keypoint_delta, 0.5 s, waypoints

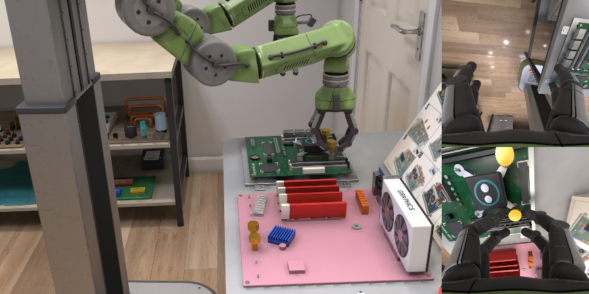R 251 523 1171, 0 100 -2, 99 0 -12, 29, tips 19 -23 147, 18 22 147, -18 18 145, -18 -18 145. L 174 420 1534, 0 100 0, 6 0 -100, 126, tips 18 74 147, 18 -74 147, -18 -74 147, -18 74 147. Base. Camera 588, -2 41 91, 100 4 0

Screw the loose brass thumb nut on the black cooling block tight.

R506498502497500481504501514t500499500i500500500m500504501r500496501 L500500500500500500500500500 B500500500
